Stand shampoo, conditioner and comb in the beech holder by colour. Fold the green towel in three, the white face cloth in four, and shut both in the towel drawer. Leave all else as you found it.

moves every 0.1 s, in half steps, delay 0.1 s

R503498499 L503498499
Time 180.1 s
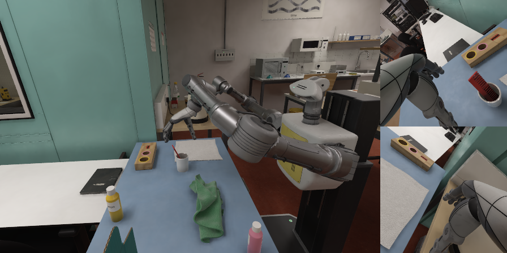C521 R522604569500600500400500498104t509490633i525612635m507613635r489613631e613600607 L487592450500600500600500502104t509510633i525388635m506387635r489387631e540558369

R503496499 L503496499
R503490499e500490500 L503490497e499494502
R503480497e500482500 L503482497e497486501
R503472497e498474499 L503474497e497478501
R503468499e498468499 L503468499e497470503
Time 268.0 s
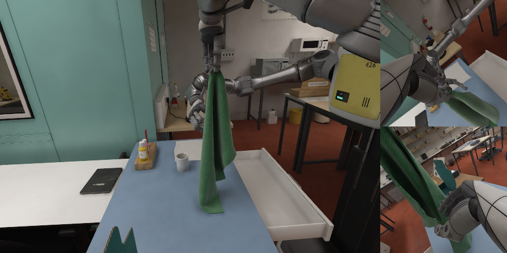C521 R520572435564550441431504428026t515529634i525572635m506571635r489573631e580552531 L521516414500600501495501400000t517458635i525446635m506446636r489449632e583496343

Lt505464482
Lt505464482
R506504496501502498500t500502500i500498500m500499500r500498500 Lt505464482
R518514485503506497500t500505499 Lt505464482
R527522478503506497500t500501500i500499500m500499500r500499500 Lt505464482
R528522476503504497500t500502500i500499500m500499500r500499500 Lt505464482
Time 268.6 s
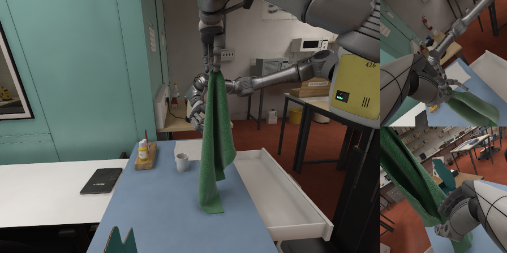C521 R521573434564549441430505429024t515530634i525571635m506571635r489572631e580553532 L521516414500600501495501400000t517458635i525446635m506446636r489449632e583496343

R528520476t500507499i499496499m500497499 Lt505464482
R528518476t500499500i500499500m500499500r500499500 Lt505464482
R522512480t500498500i500501500 Lt505464482
R512504491t499496501 Lt505464482
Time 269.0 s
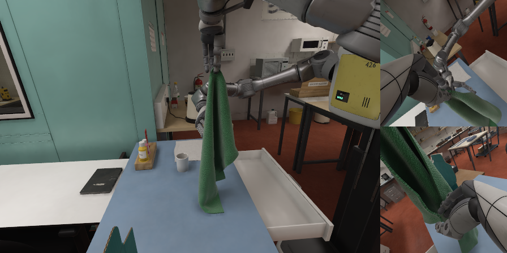C521 R527579428563549440428508431016t516535633i524568635m506568635r489570631e582557532 L521516414500600501495501400000t517458635i525446635m506446636r489449632e583496343

R505500498m500501500 Lt505464482
Lt505464482
Lt505464482
Lt505464482
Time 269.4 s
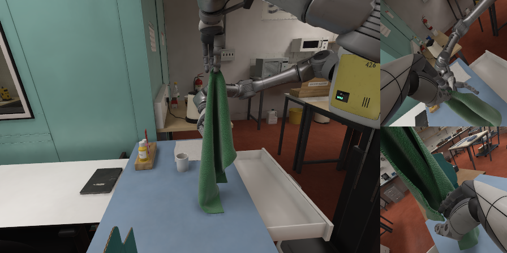C521 R528579427563549440428507431022t515531634i525570635m506569635r489570631e582557532 L521516414500600501495501400000t517458635i525446635m506446636r489449632e583496343

Lt505464482
Lt505464482
R504496499 Lt505464482
Lt505464482
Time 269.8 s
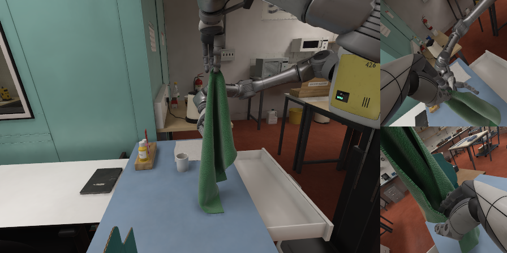C521 R528579427563549440428507431022t515531634i525570635m506570635r489570631e582557532 L521516414500600501495501400000t517458635i525446635m506446636r489449632e583496343

R504498501 Lt505464482
Lt505464482
Lt505464482
R503498499 Lt505464482
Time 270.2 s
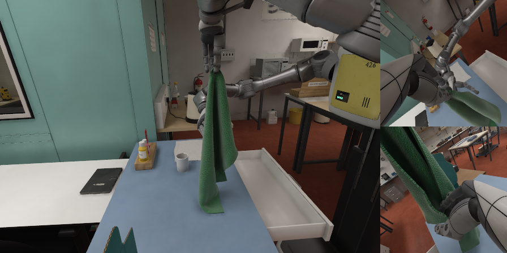C521 R529579427563549440428507431022t515531634i525570635m506570635r489570631e582557532 L521516414500600501495501400000t517458635i525446635m506446636r489449632e583496343

Lt505464482
Lt505464482
Lt505464482
Lt505464482
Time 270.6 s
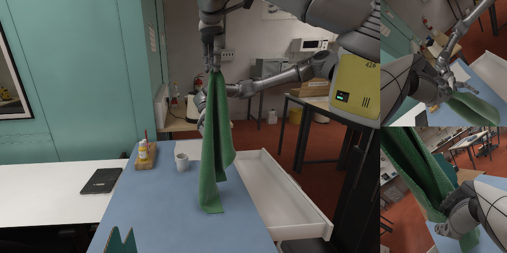C521 R529579427563549440428507431022t515531634i525570635m506570635r489570631e582557532 L521516414500600501495501400000t517458635i525446635m506446636r489449632e583496343

Lt505464482
Lt505464482
Lt505464482
Lt505464482
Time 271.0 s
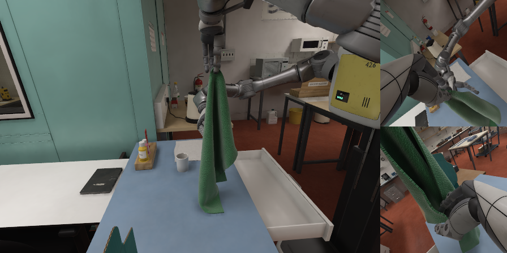C521 R529579427563549440428507431022t515531634i525570635m506570635r489570631e582557532 L521516414500600501495501400000t517458635i525446635m506446636r489449632e583496343

Lt505464482
Lt505464482
Lt505464482
Lt505464482
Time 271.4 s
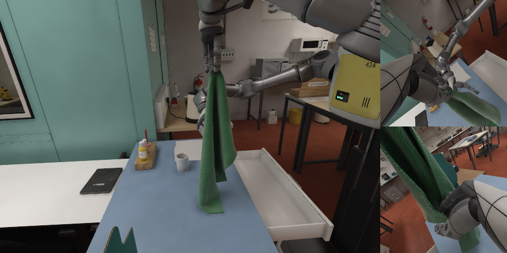C521 R529579427563549440428507431022t515531634i525570635m506570635r489570631e582557532 L521516414500600501495501400000t517458635i525446635m506446636r489449632e583496343

Lt505464482
Rt500501500 Lt505464482
R507496498t501504500i500497500m500496500r500496500 Lt505464482
R510490495t501506500i500496500m500495500r500495500 Lt505464482
R510490495i500496500m500495500r500495500 Lt505464482
R508494496t501505500i500495500m500495500r500495500 Lt505464482
